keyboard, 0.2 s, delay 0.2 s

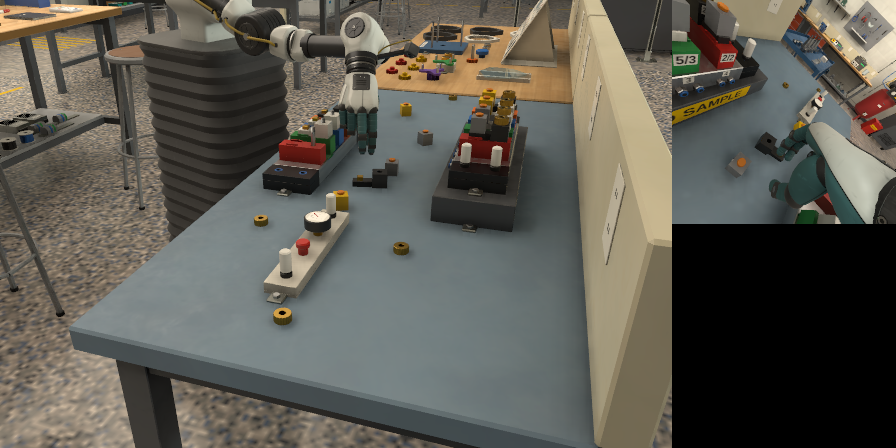R 60 409 1151, 0 100 -1, -6 -1 -100, 35, tips 15 22 124, 24 72 126, 6 72 125, -10 40 66, -22 39 60. Base. Camera 479, 0 46 89, 100 1 0

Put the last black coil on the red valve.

> d1 B 18 -9 -0.2
